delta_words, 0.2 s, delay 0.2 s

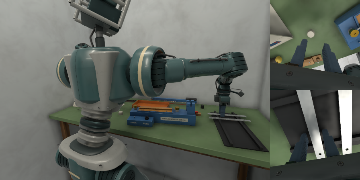R 512 364 789, 0 100 0, -33 0 -94, 31. L -85 206 929, -1 100 0, 42 0 -91, 33. Base. Camera 391, -1 23 97, 100 6 0

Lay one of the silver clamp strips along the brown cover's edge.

R left 1 close 31
